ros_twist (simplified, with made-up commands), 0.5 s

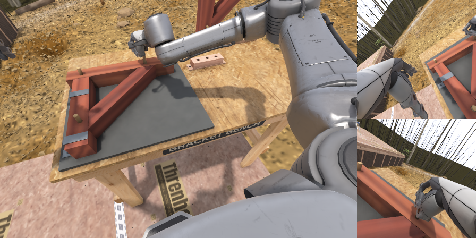R 767 -120 115, 28 14 -95, 95 9 30, 0, tips 25 65 94, 24 60 109, 6 43 69, -11 41 64. L 610 236 257, 0 0 -100, -100 0 0, 104, tips 9 10 133, 25 -112 135, 7 -113 135, -11 -113 131. Base. Head -23 52. Camera 124 -29 482, 57 -25 -78, -40 -92 0

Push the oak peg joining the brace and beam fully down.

right_twist: {linear: {x: 0.006, y: 0.001, z: -0.084}, angular: {x: 0.00, y: 0.00, z: 0.00}}
right_gripper: {position: 0.000}
right_thumb: {thumb_x: 0.000, thumb_y: 0.003, thumb_z: 0.002}
right_index: {index_x: 0.000, index_y: 0.000, index_z: 0.000}
right_middle: {middle_x: -0.002, middle_y: 0.002, middle_z: 0.000}
right_ring: {ring_x: 0.000, ring_y: -0.002, ring_z: -0.002}
left_twist: {linear: {x: 0.000, y: 0.000, z: 0.000}, angular: {x: 0.00, y: 0.00, z: 0.00}}
left_gripper: {position: 0.104}
left_thumb: {thumb_x: 0.000, thumb_y: 0.000, thumb_z: 0.000}
left_index: {index_x: 0.000, index_y: 0.000, index_z: 0.000}
left_middle: {middle_x: 0.000, middle_y: 0.000, middle_z: 0.000}
left_ring: {ring_x: 0.000, ring_y: 0.000, ring_z: 0.000}
cmd_vel: {linear: {x: 0.000, y: 0.000}, angular: {z: 0.000}}
head: {pan: 0.00, tilt: 0.00}
